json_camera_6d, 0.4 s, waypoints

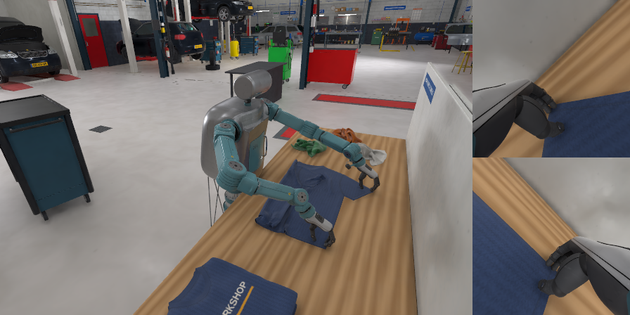R 348 342 1090, 5 90 44, 88 17 -44, 31, tips 15 24 124, 21 69 126, 4 70 125. L 703 164 1419, 5 89 45, -88 -17 44, 31, tips 15 -24 125, 21 -70 126, 4 -70 125. Base. Camera 1623, -3 -89 -45
{"right": {"position": [0.348, 0.342, 1.090], "rotation": [0.464, -0.407, 0.787, 0.885, 0.165, -0.436], "gripper": 0.031, "thumb": [0.015, 0.024, 0.124], "index": [0.021, 0.069, 0.126], "middle": [0.004, 0.070, 0.125]}, "left": {"position": [0.703, 0.164, 1.419], "rotation": [-0.465, 0.417, -0.781, -0.884, -0.169, 0.436], "gripper": 0.031, "thumb": [0.015, -0.024, 0.125], "index": [0.021, -0.070, 0.126], "middle": [0.004, -0.070, 0.125]}, "base": [0.000, 0.000, 0.000]}

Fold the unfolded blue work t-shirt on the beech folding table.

{"right": {"position": [0.352, 0.345, 1.089], "rotation": [0.464, -0.406, 0.787, 0.885, 0.165, -0.436], "gripper": 0.017, "thumb": [0.015, 0.030, 0.124], "index": [0.021, 0.059, 0.126], "middle": [0.004, 0.063, 0.125]}, "left": {"position": [0.704, 0.166, 1.420], "rotation": [-0.464, 0.417, -0.781, -0.884, -0.168, 0.436], "gripper": 0.015, "thumb": [0.015, -0.031, 0.125], "index": [0.021, -0.060, 0.126], "middle": [0.004, -0.061, 0.125]}, "base": [0.000, 0.000, 0.000]}
